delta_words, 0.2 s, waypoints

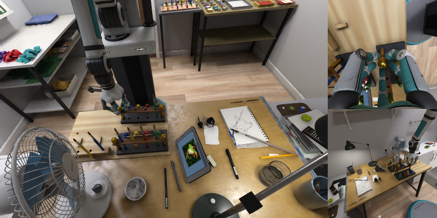R -263 554 490, 0 100 1, 90 0 44, 33, tips 0 -25 147, 23 -7 146, 15 19 146, -14 20 147, -23 -7 147. Base. Camera 668, -5 76 65, 100 7 0

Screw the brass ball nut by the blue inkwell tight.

R down 1 ccw 19 close 1t500500500i500500499m500500500r500500500l500500500 B500500500
